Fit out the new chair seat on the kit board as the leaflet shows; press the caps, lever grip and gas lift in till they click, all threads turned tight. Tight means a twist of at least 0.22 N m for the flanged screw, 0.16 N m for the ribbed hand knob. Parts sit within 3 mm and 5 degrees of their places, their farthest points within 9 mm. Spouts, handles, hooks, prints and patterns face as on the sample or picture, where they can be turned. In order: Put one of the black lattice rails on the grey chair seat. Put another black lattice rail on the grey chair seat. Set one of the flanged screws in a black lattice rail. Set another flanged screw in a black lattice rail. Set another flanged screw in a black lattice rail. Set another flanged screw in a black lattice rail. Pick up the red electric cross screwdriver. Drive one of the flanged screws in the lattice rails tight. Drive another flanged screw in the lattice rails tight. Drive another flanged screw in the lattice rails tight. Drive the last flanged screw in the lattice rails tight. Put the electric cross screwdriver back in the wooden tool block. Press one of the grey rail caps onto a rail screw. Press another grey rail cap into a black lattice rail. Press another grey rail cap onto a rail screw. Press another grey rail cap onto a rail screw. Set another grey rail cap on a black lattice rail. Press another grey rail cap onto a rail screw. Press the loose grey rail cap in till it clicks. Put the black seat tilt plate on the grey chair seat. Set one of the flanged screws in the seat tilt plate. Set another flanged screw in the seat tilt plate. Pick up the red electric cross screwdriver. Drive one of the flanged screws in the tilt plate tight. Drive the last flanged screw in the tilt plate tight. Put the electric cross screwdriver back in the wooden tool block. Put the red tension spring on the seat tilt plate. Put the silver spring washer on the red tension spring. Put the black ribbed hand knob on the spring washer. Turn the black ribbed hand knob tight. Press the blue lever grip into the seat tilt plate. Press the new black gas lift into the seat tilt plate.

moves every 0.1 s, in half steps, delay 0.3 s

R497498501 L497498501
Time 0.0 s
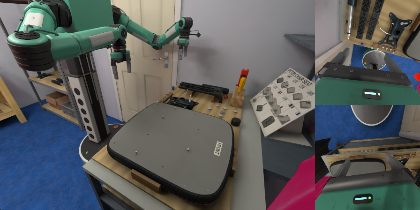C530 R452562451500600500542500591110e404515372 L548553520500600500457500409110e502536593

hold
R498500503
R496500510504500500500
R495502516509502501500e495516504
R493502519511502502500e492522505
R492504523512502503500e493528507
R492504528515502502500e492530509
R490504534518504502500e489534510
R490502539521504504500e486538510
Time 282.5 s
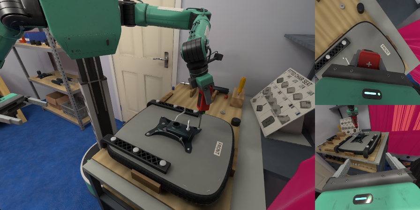C530 R383570369596525492491501400110e278537449 L551569386536593506516500401042e557497470

hold
hold
L501508503
hold
hold
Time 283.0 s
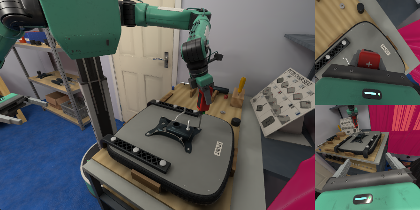C530 R383570369596525492491501400110e278537448 L551569386536593506516500401042e557497470

L498510503
hold
hold
hold
hold
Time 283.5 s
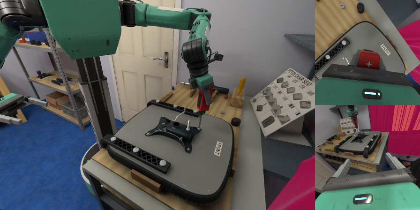C530 R383570369596525492491501400110e278537448 L552569386536593506516500401042e557497470

hold
hold
hold
L501510503
hold
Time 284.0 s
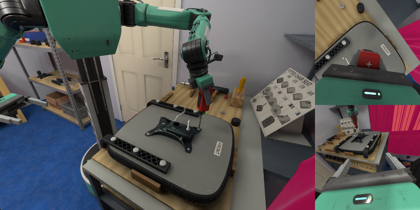C530 R383570369596525492491501400110e278537448 L551569386536593506516500401042e557497470

hold
hold
hold
hold
L498508503
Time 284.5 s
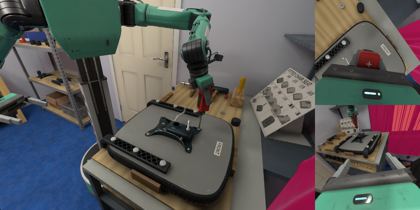C530 R383570369596525492491501400110e278537448 L552569386536593506516500401042e557497470

hold
hold
hold
hold
hold
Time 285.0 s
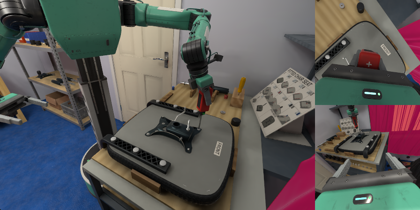C530 R383570369596525492491501400110e278537448 L551570386536593506516500401042e557497470

hold
hold
hold
hold
hold
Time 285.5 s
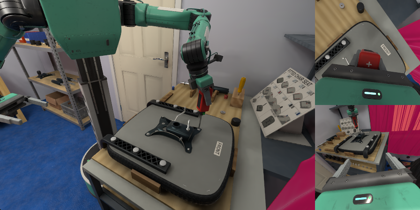C530 R383570369596525492491501400110e278537448 L551570386536593506516500401042e557497470

hold
hold
hold
hold
hold
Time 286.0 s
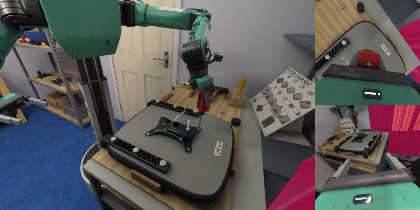C530 R383570369596525492491501400110e278537449 L551570386536593506516500401042e557497470

hold
hold
hold
hold
hold
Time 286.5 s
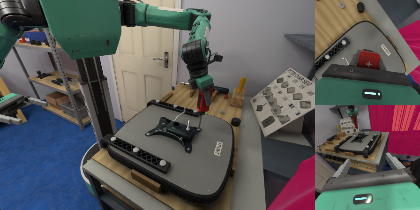C530 R383570369596525492491501400110e278537449 L551570386536593506517500401042e557497470

L499506502
hold
hold
hold
hold
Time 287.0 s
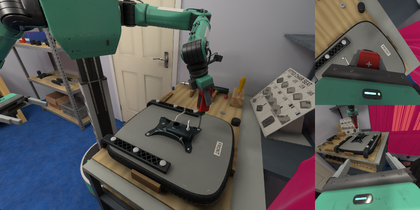C530 R383570369596525492491501400110e278537449 L551570386536593506517500402042e557497469

L499502502
L499500502
L499498502500500500500
L498496503
L498494503
L498490503498498499500
hold
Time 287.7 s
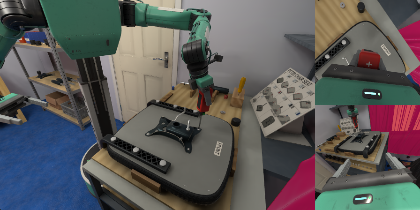C530 R383570369596525492491501400110e278537449 L552570386536593507517500401042e557497469

L499488502500498500500
hold
hold
hold
L499484502
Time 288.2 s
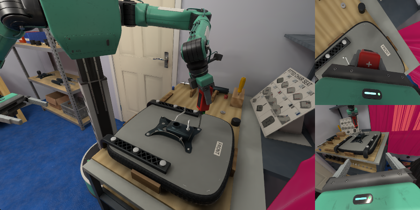C530 R383570369596525492491501400110e278537449 L552569386536593507519500402042e557497470

L501472506
L509458515500498500500e506476513
L524452529500494500500e511472528
L544450547500490500500e513476546
L558456562500486500500e515480562
L568456572500484500500e514478568
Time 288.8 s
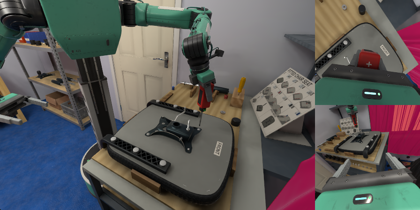C530 R383570369596525492491501400110e278537449 L552564387536593507519500402042e558494471

L569460577500484500500e511486576
L569456574498484499500e508484574
L569462574500484500500e505484567
L569460574500484500500e503484563
L569458574501484498500e500488564
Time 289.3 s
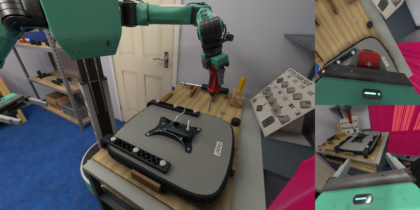C530 R383570369596525492491501400110e278537449 L568553402535593511531500405042e561489488

L567456573501484498500e496484562
L567458573500484500500
L567458573500484500500
L567458573500484500500
L569458574501484498500
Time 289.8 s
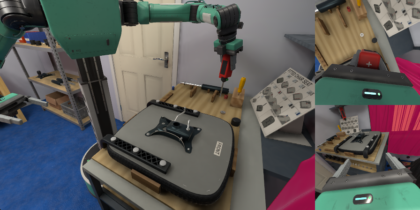C530 R383570369596525492491501400110e278537449 L586543422533593516544500410042e561485506

L569458574501484498500
L567460573501486498500
L567462573500484500500e492490531
L568468576500484500500e493490526
L571472575500484500500e493494522
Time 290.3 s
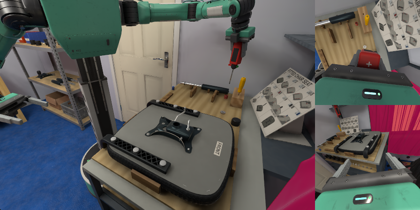C530 R383570369596525492491501400110e278537449 L605533441530593521557500418042e560483519

L569478577501484498500e496498514
L571482575501484498500e497496508
L569492577501482498500e497496505
L569502577501482498500
L567518573499484497500
